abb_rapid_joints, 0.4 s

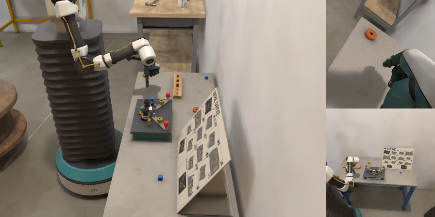R joints 6 15 106 51 -97 -62, 395 -200 873, -1 0 -100, 25 97 0, 71, tips 15 -12 123, 15 104 124, 6 43 74, -10 40 66, -22 39 59. Torso joints 443. Base. Camera 314 -1673 1696, 9 82 -57, 99 -11 0
MoveAbsJ [6.2,14.8,105.5,50.7,-96.6,-62.5], vmax, fine, tool0;
g_MoveTo 70.7;
Set_thumb [14.7,-11.9,122.8];
Set_index [14.9,104.2,124.2];
Set_middle [6.3,43.4,74.1];
Set_ring [-9.9,40.3,66.1];
Set_little [-21.6,39.2,59.2];
Set_torso [443.0];
Set_base [0.0,0.0,0.0];

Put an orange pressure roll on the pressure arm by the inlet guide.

MoveAbsJ [6.1,15.1,105.4,51.0,-96.4,-62.5], vmax, fine, tool0;
g_MoveTo 70.8;
Set_thumb [14.7,-12.3,123.6];
Set_index [14.8,106.0,124.2];
Set_middle [6.3,43.4,74.0];
Set_ring [-9.9,40.3,65.9];
Set_little [-21.1,39.0,58.6];
Set_base [-32.9,18.8,12.3];
